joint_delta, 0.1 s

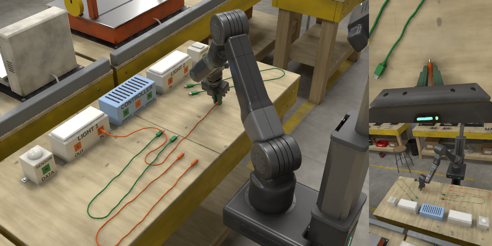R joints 29 54 80 -20 40 73, 523 -384 876, 1 -26 -97, -100 -5 0, 11. Torso joints 488. Base. Camera -352 974 1987, 49 -63 -61, -80 -60 -2

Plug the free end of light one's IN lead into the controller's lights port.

R501490500507505472489 B500500500
